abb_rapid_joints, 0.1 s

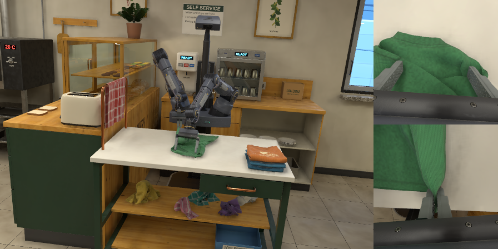R joints -1 39 15 127 -58 35 59, 343 -123 813, 0 1 -100, 15 -99 -1, 5. L joints -29 78 -23 54 -11 27 26, 711 -30 800, 51 -6 -86, -11 -99 0, 110. Torso joints 492. Base. Camera 2509 166 1452, -96 -11 -27, -13 99 6
T_ROB_R: MoveAbsJ [-0.9,38.6,15.4,127.0,-57.9,34.6,59.0], vmax, fine, tool0;
T_ROB_R: g_MoveTo 5.1;
T_ROB_L: MoveAbsJ [-29.1,78.2,-22.6,54.3,-11.0,26.9,25.6], vmax, fine, tool0;
T_ROB_L: g_MoveTo 110.0;
Set_torso [492.1];
Set_base [0.0,0.0,0.0];

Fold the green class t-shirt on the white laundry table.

T_ROB_R: MoveAbsJ [-1.9,37.4,16.7,126.9,-55.3,36.2,59.8], vmax, fine, tool0;
T_ROB_R: g_MoveTo 6.7;
T_ROB_L: MoveAbsJ [-29.0,78.5,-22.6,54.1,-11.0,27.0,25.6], vmax, fine, tool0;
Set_base [0.0,0.2,0.0];
